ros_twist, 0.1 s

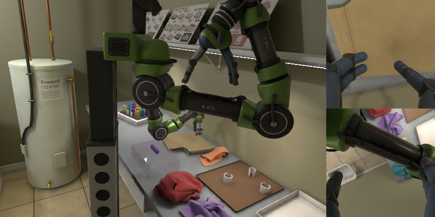R 233 -343 1480, 0 0 -100, 100 0 0, 126, tips 0 -75 146, 12 74 147, -12 74 147. L 470 405 962, 0 1 -100, -4 100 1, 45, tips 0 31 145, 12 -30 146, -12 -30 146. Base. Camera 1 -940 1590, 15 94 -32, 99 -14 5

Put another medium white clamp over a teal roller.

right_twist: {linear: {x: 0.000, y: -0.003, z: -0.001}, angular: {x: 0.00, y: 0.00, z: 0.00}}
right_gripper: {position: 0.126}
right_thumb: {thumb_x: 0.000, thumb_y: 0.000, thumb_z: 0.000}
right_index: {index_x: 0.000, index_y: 0.000, index_z: 0.000}
right_middle: {middle_x: 0.000, middle_y: 0.000, middle_z: 0.000}
left_twist: {linear: {x: 0.121, y: -0.211, z: -0.022}, angular: {x: 0.01, y: -0.02, z: -0.53}}
left_gripper: {position: 0.045}
left_thumb: {thumb_x: 0.000, thumb_y: 0.000, thumb_z: 0.000}
left_index: {index_x: 0.000, index_y: 0.000, index_z: 0.000}
left_middle: {middle_x: 0.000, middle_y: 0.000, middle_z: 0.000}
cmd_vel: {linear: {x: 0.000, y: 0.000}, angular: {z: 0.00}}
